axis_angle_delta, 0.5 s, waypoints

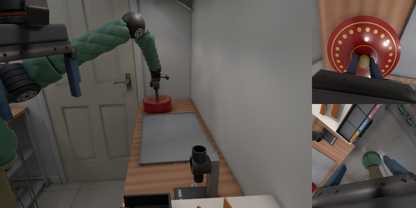R 637 79 1306, 0 0 -100, 0 -100 0, 110. L 179 1070 939, 0 0 -100, 56 -83 0, 31. Base. Camera 983 -77 1411, -54 76 -35, 82 56 -5

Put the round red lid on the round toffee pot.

right position: 0.0 0.1 0.0; rotation: -0.99 -0.16 -0.02 0.1
left position: -0.1 0.0 0.2; rotation: -0.40 0.36 0.84 0.2; gripper: 5.3
base: 0.0 0.0 0.0
